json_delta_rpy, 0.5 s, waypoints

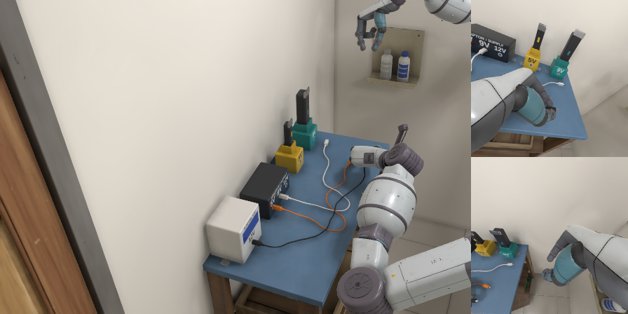R 620 -558 295, 1 42 -91, 92 -37 -16, 10, tips 22 37 153, 23 79 155, 9 55 92. L 579 -240 61, 0 -79 -61, -99 -8 9, 0, tips 22 -43 153, 24 -72 155, 9 -55 79. Base. Camera 461 1275 1233, 29 -74 -61, -95 -29 -10

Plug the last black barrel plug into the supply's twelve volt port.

{"right": {"position": {"x": 0.4, "y": -0.4, "z": 0.4}, "grip": 0.09, "thumb": {"thumb_x": -0.2, "thumb_y": -0.2, "thumb_z": 0.0}, "index": {"index_x": 0.0, "index_y": -0.1, "index_z": 0.0}, "middle": {"middle_x": 0.0, "middle_y": -0.2, "middle_z": -0.6}}, "left": {"position": {"x": 28.5, "y": 35.7, "z": 16.0}, "rotation": {"roll": -1.7, "pitch": 4.3, "yaw": 20.4}, "thumb": {"thumb_x": 2.4, "thumb_y": -18.1, "thumb_z": -5.6}, "index": {"index_x": 3.2, "index_y": 17.1, "index_z": -6.5}, "middle": {"middle_x": 0.0, "middle_y": 0.4, "middle_z": 0.4}}, "base": {"forward": -0.9, "left": -0.7, "turn_left": 0.0}}
